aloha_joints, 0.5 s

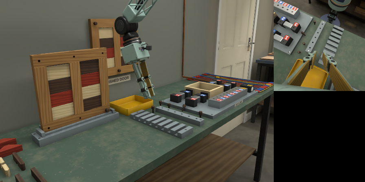R joints -4 51 81 -3 68 -12, 824 46 97, -34 -7 -94, -29 96 4, 30. Torso joints 135. Base. Camera 87 803 412, 71 -65 -28, -69 -73 -3
[-0.076, 0.892, 1.416, -0.046, 1.189, -0.202, 0.17, 0.135, 0.000, 0.000, 0.000]

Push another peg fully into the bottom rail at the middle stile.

[-0.082, 1.036, 1.220, -0.147, 1.472, -0.202, 0.17, 0.135, 0.000, 0.000, 0.000]
